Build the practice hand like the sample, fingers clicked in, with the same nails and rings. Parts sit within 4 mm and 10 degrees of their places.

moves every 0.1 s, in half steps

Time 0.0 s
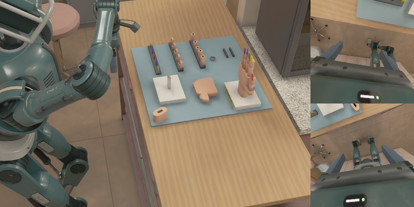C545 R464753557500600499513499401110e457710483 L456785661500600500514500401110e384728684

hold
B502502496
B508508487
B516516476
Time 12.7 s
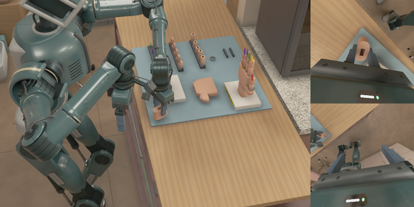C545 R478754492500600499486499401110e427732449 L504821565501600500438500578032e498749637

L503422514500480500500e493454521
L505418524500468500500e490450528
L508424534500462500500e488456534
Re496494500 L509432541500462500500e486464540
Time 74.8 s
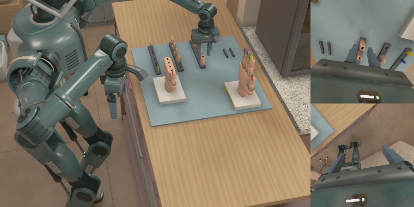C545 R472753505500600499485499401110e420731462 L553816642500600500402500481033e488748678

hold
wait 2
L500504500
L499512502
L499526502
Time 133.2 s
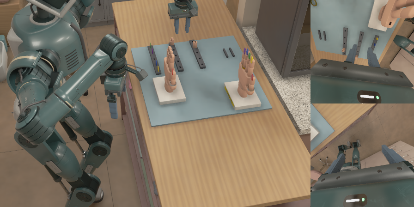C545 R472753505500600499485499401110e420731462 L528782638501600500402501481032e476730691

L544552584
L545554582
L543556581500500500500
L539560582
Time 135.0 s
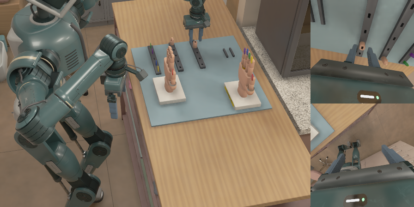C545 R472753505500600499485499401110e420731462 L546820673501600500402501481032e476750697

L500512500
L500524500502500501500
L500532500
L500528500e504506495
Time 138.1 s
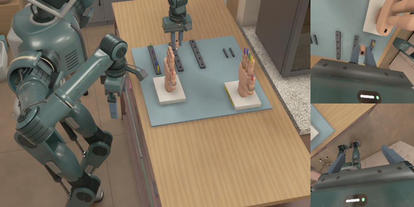C545 R472753505500600499485499401110e420731462 L520791627501600501402501480018e478733689

L459454419
L465464430
L475488454
L488508476
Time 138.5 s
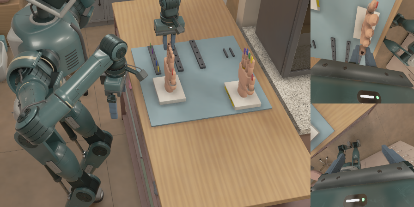C545 R472753504500600499485499401110e420731462 L513784612501600501402501480018e481728681

L497516492
L500516500
hold
L500504500
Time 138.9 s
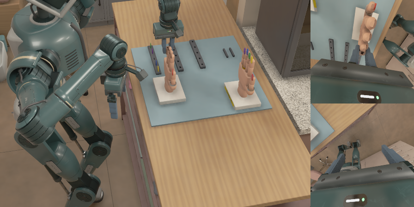C545 R472753505500600499485499401110e420731462 L512787611500600501402501480018e482729680

hold
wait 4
L500504504
L500512506
L500520504
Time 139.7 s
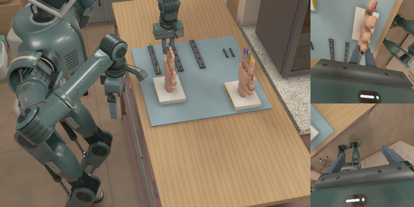C545 R472753504500600499485499401110e420731462 L512788612501600501402501480018e482730681

L499522502
L500520500
L500516500
L500510500
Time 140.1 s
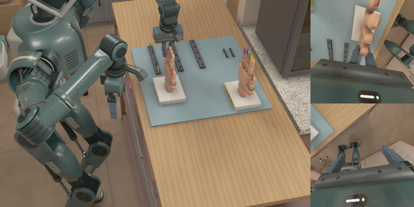C545 R472753505500600499485499401110e420731462 L512792612500600501402500480018e483731681

hold
hold
L500508500
L500514500e501500498
L500524500e501502496
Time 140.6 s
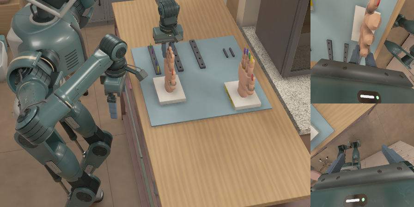C545 R472753505500600499485499401110e420731462 L512793612501600501402501480018e483731681

L500530500
L500534500
L500536500
L500526500
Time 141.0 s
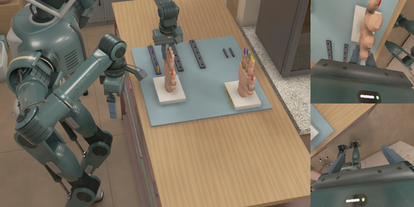C545 R471753505500600499485499401110e420731462 L512795612501600500402501480018e483732681

L500520500
L500510500
L500500500
L500494500
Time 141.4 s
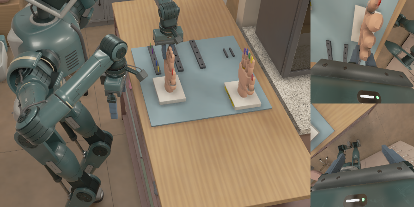C545 R472754504500600499485499401110e420731462 L512795612500600501402501480018e483732681

L500490500
hold
hold
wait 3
L499500502
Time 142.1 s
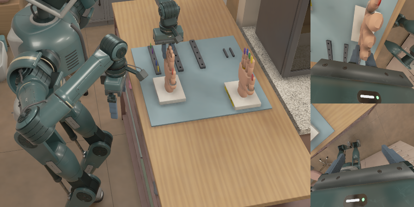C545 R472753504500600499485499401110e420731462 L512794612500600501402501480018e483732681

L499502502
L500504500
L500506500500500500514
hold
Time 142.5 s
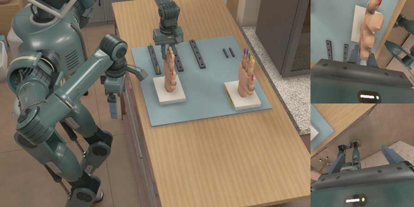C545 R472753505500600499485499401110e420731462 L512795612501600500402501480028e483732681

hold
hold
L500500500
L500496500
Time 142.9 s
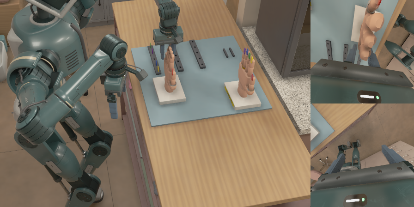C545 R472753505500600499485499401110e420731462 L512795612501600501402501480032e483732681

L500488500
L499474502
L501462509
L503466529e483486521
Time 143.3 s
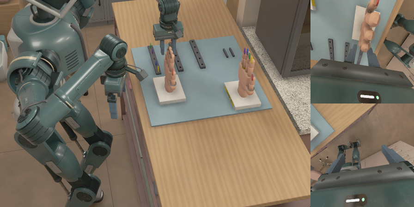C545 R472753504500600499485499401110e420731462 L512788613501600500402501480032e482730682

L504478555e474492539
L507496580
L509512596
L511526603
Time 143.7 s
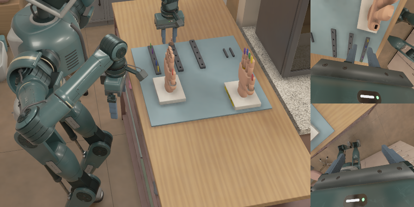C545 R472753505500600499485499401110e420731462 L514789631501600500402501480032e475732693

L511532603
L510536601e455528553
L511540597e456526547
L512542595e458526541
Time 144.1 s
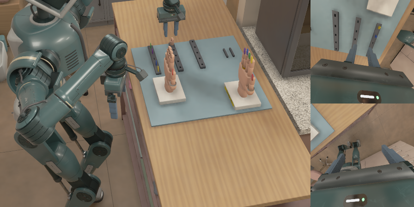C545 R472753504500600499485499401110e420731462 L517797653501600500402500480032e465739705

L509546596502502501500
L510550594
L510554590
L509554576
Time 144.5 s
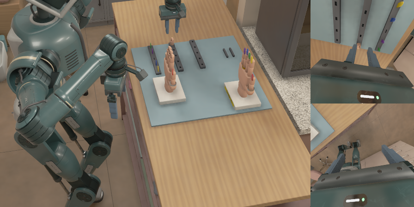C545 R472753505500600499485499401110e420731462 L519808672500600500402500481032e457746713

L504554560
L502552533
L501546513
L501532503
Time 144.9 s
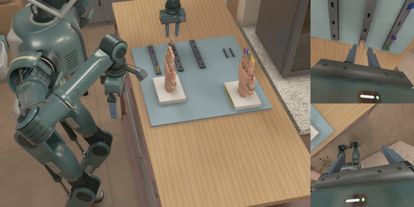C545 R472753505500600499485499401110e420731462 L520818679500600500402500481032e455749714

L500518500
L501508498
hold
hold
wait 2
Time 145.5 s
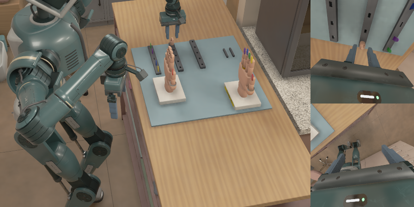C545 R472753505500600499485499401110e420731462 L520820678500600500402500481032e455750714

L500504500
L500512500
L500526500
L500536500501498498500
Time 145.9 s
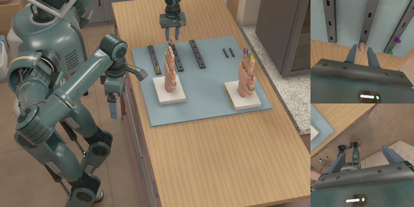C545 R472753505500600499485499401110e420731462 L520824678500600500402500481032e455751714

L500532500e506498496
L500520500e503500499
L500506500
hold
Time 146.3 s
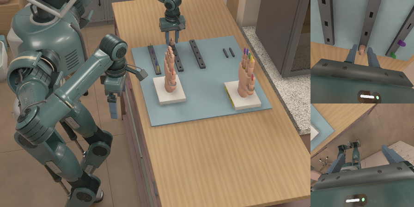C545 R472753505500600499485499401110e420731462 L520827678501600500402501480032e456751714

hold
L500500500500500500468
hold
hold
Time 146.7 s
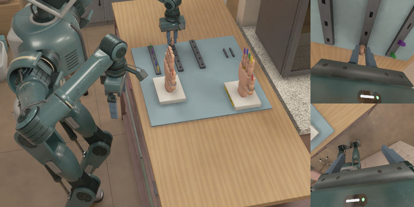C545 R472753505500600499485499401110e420731462 L520827678501600500402501480018e456751714

hold
hold
L500496500
L500488500
L501478498
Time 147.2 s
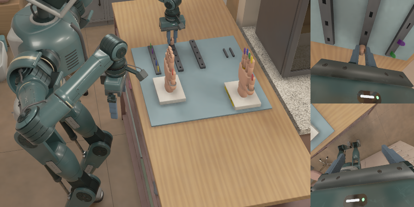C545 R472753505500600499485499401110e420731462 L520826678501600500402501480018e456751714

L500468496
L499462480
L496458460
L494452438e518480488
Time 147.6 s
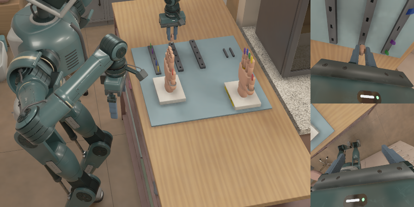C545 R472753505500600499485499401110e420731462 L519818674501600500402501480018e456749714

L495444425e527474481
L494442418e531470476
L493440415497500501500e533468472
L493440413
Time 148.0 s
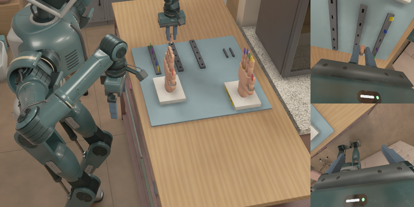C545 R472754504500600499485499401110e420731462 L518806657501600501402501480018e463743708

L493440413
L489440414
L485440417500500500500
L488442416e532458450
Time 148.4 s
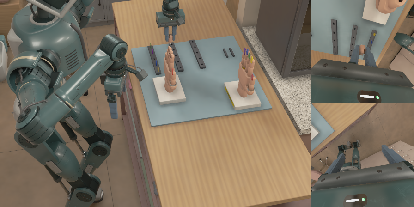C545 R472753505500600499485499401110e420731462 L515793639501600501402501480018e471736700

L491442415
L491442413
L493446413
L493454424
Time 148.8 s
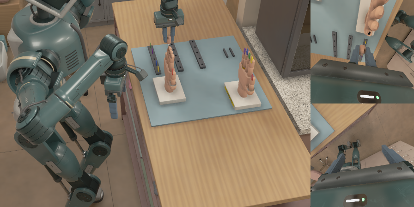C545 R472753505500600499485499401110e420731462 L513781620501600501402501480018e478728687

L494466438e516472453
L498490463
L500512485
L501520498
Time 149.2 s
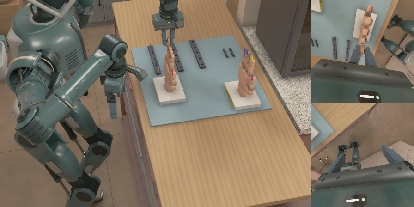C545 R472753504500600499485499401110e420731462 L512778611501600501402501480018e480725680

L500516500
L500508500
hold
hold
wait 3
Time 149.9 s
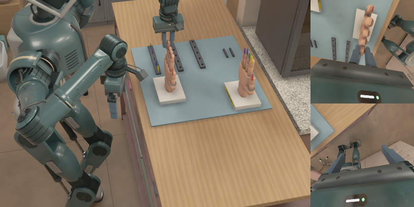C545 R472753505500600499485499401110e420731462 L512780611501600501402501480018e481726680

hold
L499506502
L499512504
L500520504
L501522503
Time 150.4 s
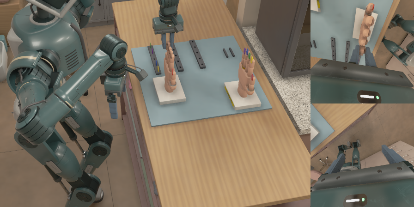C545 R472753505500600499485499401110e420731462 L512782612501600501402501480018e481727681

L500520500
L500516500
hold
hold
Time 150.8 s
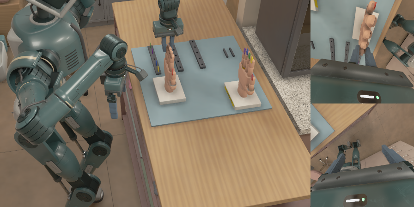C545 R472753505500600499485499401110e420731462 L512786612501600501402501480018e481728681

hold
L498504499
L498508499
L500510500
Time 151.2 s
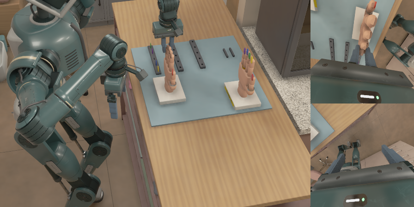C545 R472753505500600499485499401110e420731462 L512787612501600501402501480018e482729681

L500508500500500500514
L500506500
hold
hold
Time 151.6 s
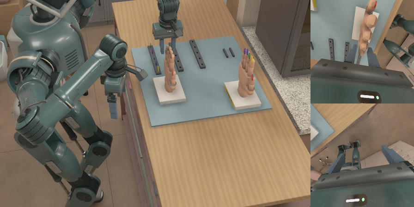C545 R472753505500600499485499401110e420731462 L512788612501600501402501480032e482729681

L500498500
L500492500
L500482500
L502460501
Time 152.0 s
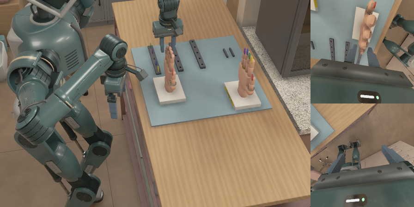C545 R472753505500600499485499401110e420731462 L512785612501600501402501480032e482728681

L508442501e492474493
L526444506e494474487
L546460509500500500510
L570498515
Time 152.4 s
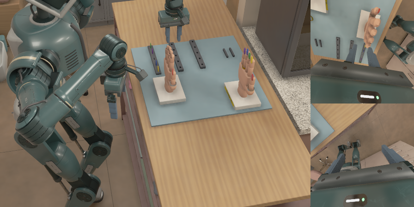C545 R472753504500600499485499401110e420731462 L519774613501600500402501480036e481724679

L586534517
L591558519
L588570517e528536468
L583578518e527538465
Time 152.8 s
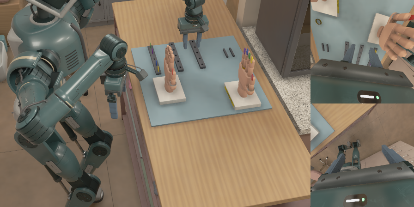C545 R472753505500600499485499401110e420731462 L538787617500600501402501480042e486731673

L581580517
L577580511500502500500
L572576507
L560568506
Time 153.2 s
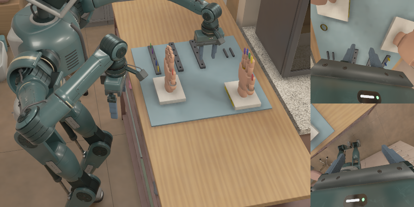C545 R472753505500600499485499401110e420731462 L555803619500600500402500481042e492742662

L546556508
L530538505
L514522501
hold
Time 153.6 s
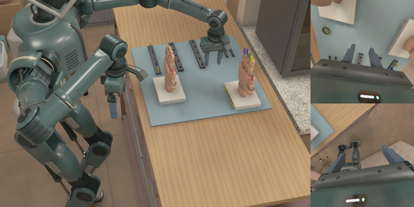C545 R472753504500600499485499401110e420731462 L560810620500600500402500481042e494749656

L502502501
hold
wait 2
L499500502 B500500499
L498500506500498500500 B500500498
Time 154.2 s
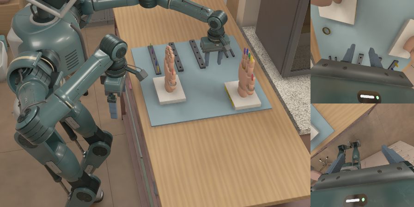C545 R472753504500600499485499401110e419731462 L560810620501600500402501481042e494749656

L498500510 B500500496
L496500516500498500500 B501500494
L495500518500496500500 B501500492
L494498521 B501499491
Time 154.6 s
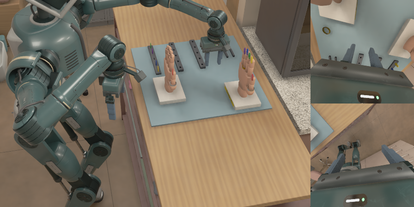C545 R471753503500600499483499401110e418731462 L560810620501600500402501480042e495749657

L493498525500496500500e495488526 B501499490
L492498529500494500500 B502499488
L492500533500494500500 B502500486
L491502537500494500500 B501500485
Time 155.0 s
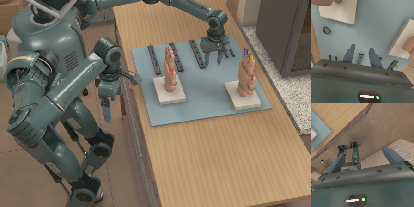C545 R468753500500600499479499402110e413731461 L560810620501600500402501480042e497747660

L489500539500494500500 B501499484
L487498542500494500500 B502499482
L489498543500492500500 B503499481
L488500547500492500500 B502499480
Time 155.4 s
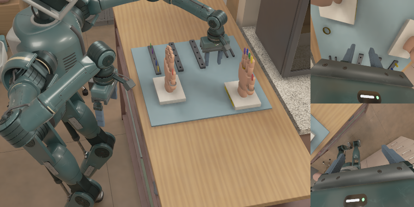C545 R464753496500600499474499403110e407731459 L560810620501600500402501480042e499746663

L486500550500492500500 B502499479
L485500552500492500500e484492545 B502500478
L485500552500492500500e486490542 B503499478
L486500554500490500500 B503499477
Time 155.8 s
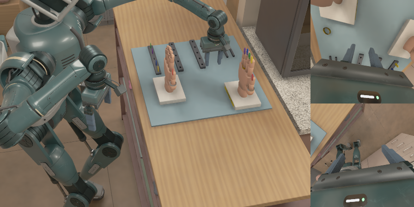C545 R458753491500600499468499405110e399731459 L560810620501600500402501481042e501745666

L484500556500490500500 B503499476
L485500556500492500500 B502499476
L484500558500490502500 B502499476
L483500558502490502500 B503499476
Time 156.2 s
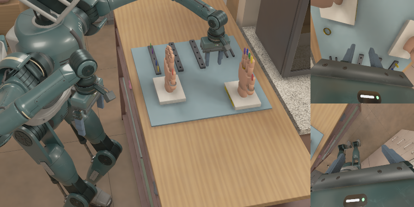C545 R452753486500600499461499408110e391731458 L560810620501600500402501480042e503745669

L484500558502490500500 B503499475
L486500557500490500500 B503499475
L485498557500490500500 B502499476
L484500557500492500500e475498544 B502499477
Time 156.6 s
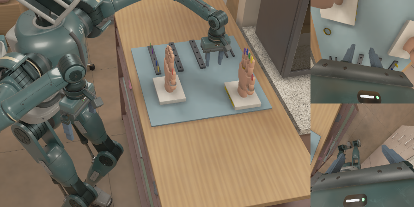C545 R445753482500600499454499411110e382731458 L561810620501600500402501481042e505746671

L485502555500492500500 B503499477
L486500553500490500500 B503499477
L485500552500490500500 B502499477
L486500552500492500500 B502499478
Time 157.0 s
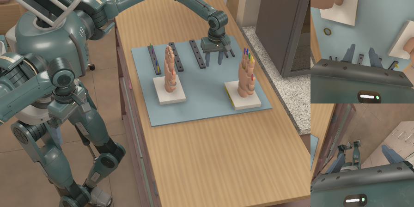C545 R438753478500600499448499414110e374731459 L560810619501600500402501481042e506746672

L487498550500492500500 B502499479
L487500546500492502500 B502499481
L488500543502494500500 B502499482
L488500541502494500500 B502500483
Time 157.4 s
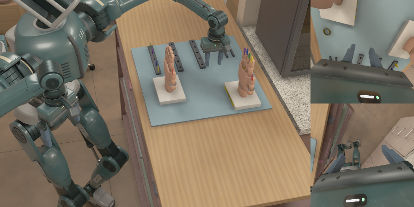C545 R432753475500600499443499418110e366731460 L560810619501600500402501481042e507748673

L491500539500494500500 B502500484
L491500535500494500500 B502499485
L491500531500494500500 B502499486
L493500527500494500500 B501500488
